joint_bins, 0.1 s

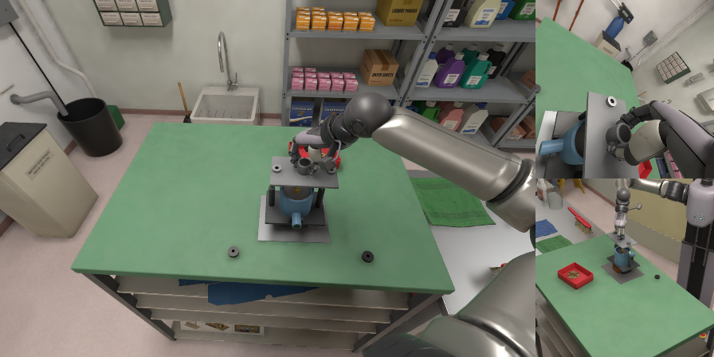R joints 122 83 67 116 -91 -61 14, 473 -260 207, 0 0 -100, 94 34 0, 23, tips 13 20 104, 20 56 105, 5 56 105, -8 36 46. Torso joints 829. Base. Head -22 48. Camera 124 -32 620, 62 -25 -74, -38 -93 0

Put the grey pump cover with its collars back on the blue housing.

127 127 127 127 127 130 128 25 128 128 128 128 128 128 128 128 128 128 128 128 128 128 128 128 128 128
